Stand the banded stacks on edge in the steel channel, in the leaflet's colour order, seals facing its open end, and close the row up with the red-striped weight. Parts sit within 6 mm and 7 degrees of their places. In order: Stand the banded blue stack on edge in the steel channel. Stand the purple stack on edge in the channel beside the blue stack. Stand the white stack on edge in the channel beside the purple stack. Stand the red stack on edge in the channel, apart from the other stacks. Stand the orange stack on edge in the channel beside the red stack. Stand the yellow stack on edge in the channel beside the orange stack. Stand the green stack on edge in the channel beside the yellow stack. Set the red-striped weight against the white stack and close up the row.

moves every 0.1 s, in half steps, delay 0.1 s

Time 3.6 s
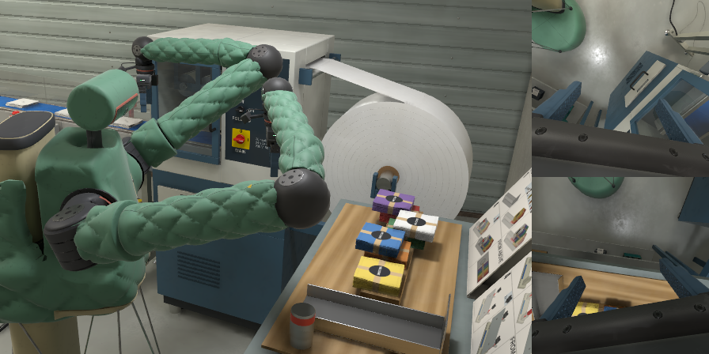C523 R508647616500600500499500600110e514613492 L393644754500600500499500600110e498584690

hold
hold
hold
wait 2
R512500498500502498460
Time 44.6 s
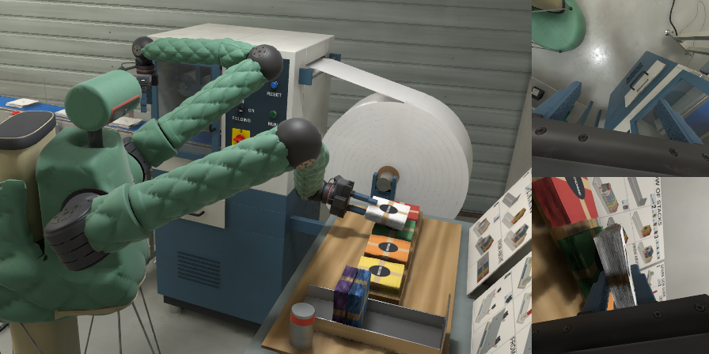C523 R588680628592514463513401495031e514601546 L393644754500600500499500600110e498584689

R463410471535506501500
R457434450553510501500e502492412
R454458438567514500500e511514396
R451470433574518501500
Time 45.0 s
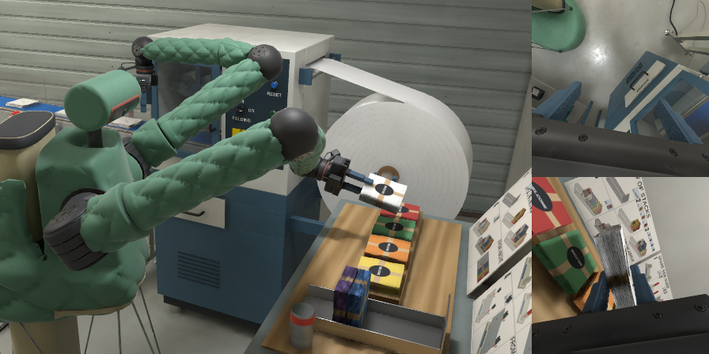C523 R580662622590525464512407466031e511594525 L393644754500600500499500600110e498584689

R451472431574522503500
R451474433572524503500
R453476432571526506500
R453474432571530506500
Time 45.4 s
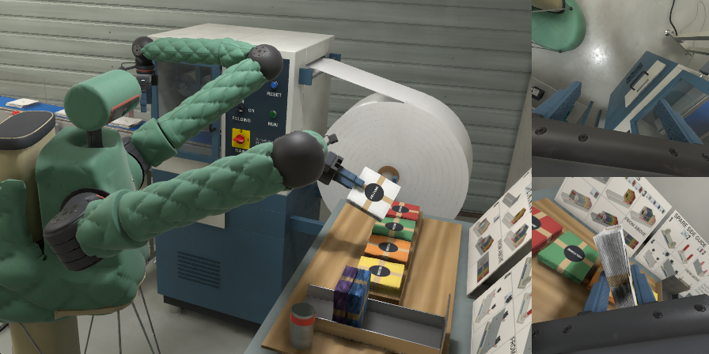C523 R571657610585542468505433426031e512600506 L393644754500600500499500600110e498584690

R455476430569534508500
R457480429567536508500e491552410
R459480429565538509500
R460482429564542511500
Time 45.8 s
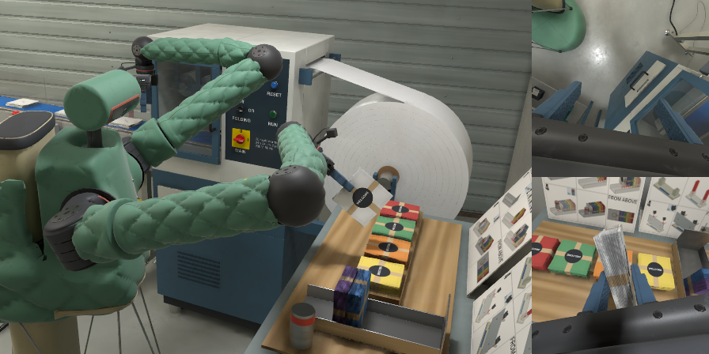C523 R561652596577559475487477404031e510610484 L393644754500600500499500600110e498584690

R462484428560546514500
R464486428558550514500
R466488427556550515500
R468490425555552517500e470544425
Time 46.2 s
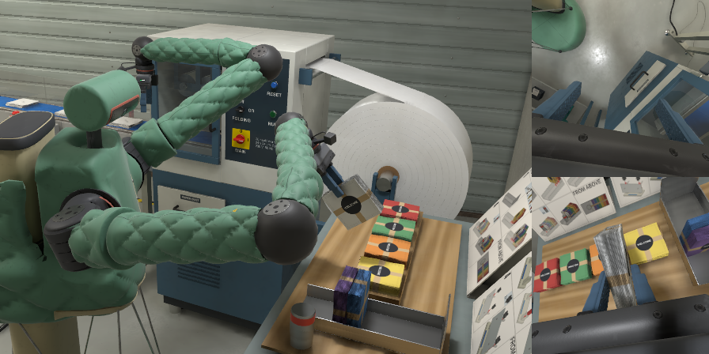C523 R553649582565574483457517412031e505620467 L393644754500600500499500600110e498584690

R469490423553554519500
R472492424549556520500
R474494424545558521500
R476496423541560522500
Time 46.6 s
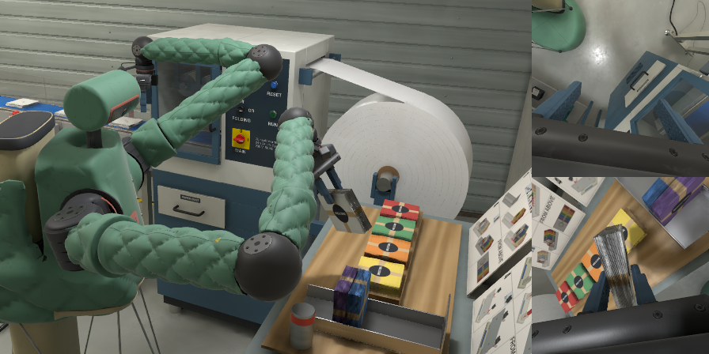C523 R547647566550586492425538446031e497628451 L393644754500600500499500600110e498584690

R477496419540560524500
R477498411536562525500e447532433
R477498401532562526500e435528426
R476498386530562528500e424530422
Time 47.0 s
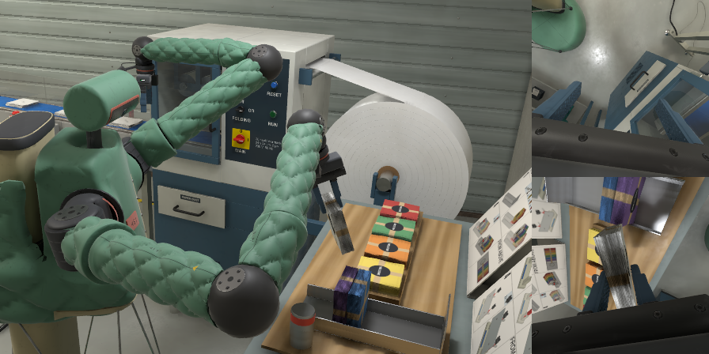C523 R542647550533594500406533495031e486635436 L393644754500600500499500600110e498584690

R478504386528558527500e420536423
R485538419518538517500e439538445
R492572461508518507500
R498586490
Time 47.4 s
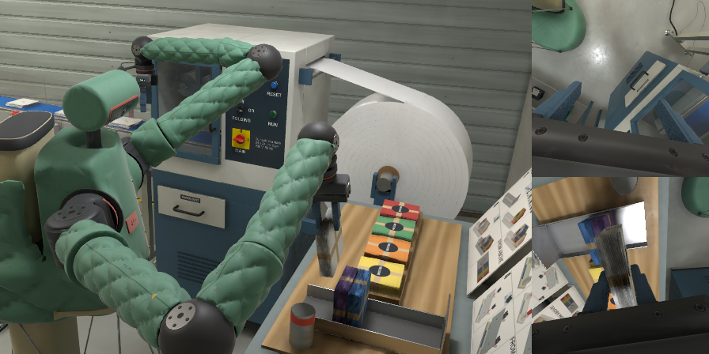C523 R537650528519598510408514537031e469641421 L393644753500600500499500600110e498584690

R500578502
R498556502
R496534503500500500500
R494512501
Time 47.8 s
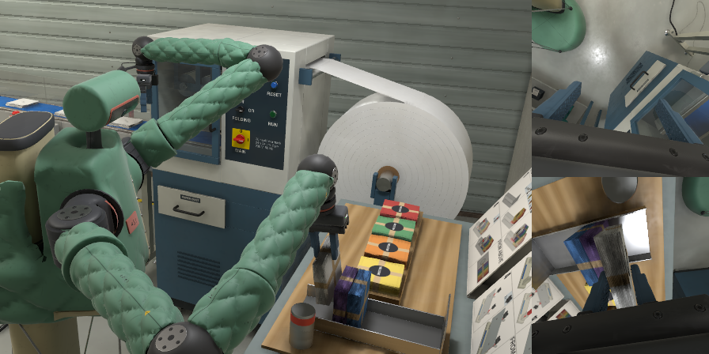C523 R537667527518598510409513539031e466649418 L393644754500600500499500600110e498585690

R496502501
hold
hold
hold
R498496502
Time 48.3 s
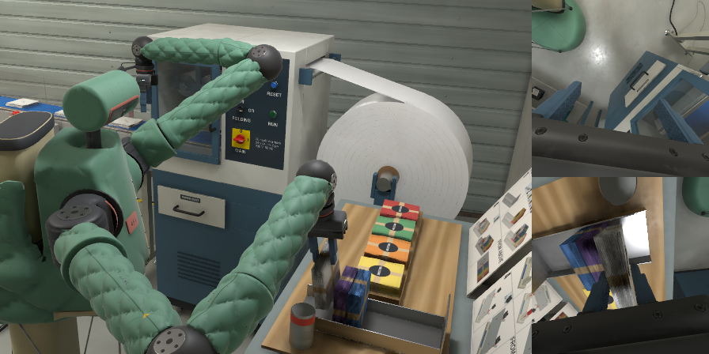C523 R537669527518598510409513539031e466650417 L393644754500600500499500600110e498585690

R499496504
hold
hold
R498498502
hold
